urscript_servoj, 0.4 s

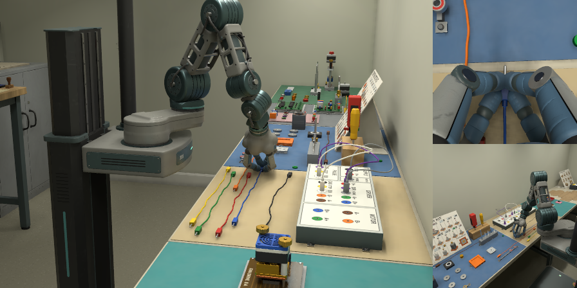R joints -56 90 28 137 -31 30 25, 396 162 22, 2 53 -85, 69 -62 -38, 8, tips 0 -9 156, 8 0 157, 0 18 155, -18 0 155. Torso joints 555. Base. Camera 618 -1551 525, -21 95 -24, 98 22 1
servoj([-0.9816, 1.5742, 0.4902, 2.3830, -0.5467, 0.5220, 0.4405])
rq_move(243)
set_thumb([0.000, -0.009, 0.156])
set_index([0.008, 0.000, 0.157])
set_middle([0.000, 0.018, 0.155])
set_ring([-0.018, 0.000, 0.155])
set_torso([0.555])
set_base([0.000, 0.000, 0.0000])

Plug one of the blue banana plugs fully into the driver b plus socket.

servoj([-0.9712, 1.5731, 0.3948, 2.3973, -0.5707, 0.5954, 0.4820])
rq_move(255)
set_thumb([0.000, 0.004, 0.149])
set_index([-0.012, 0.000, 0.144])
set_middle([0.000, 0.001, 0.147])
set_ring([-0.001, 0.000, 0.147])
set_base([0.000, 0.000, 0.0003])
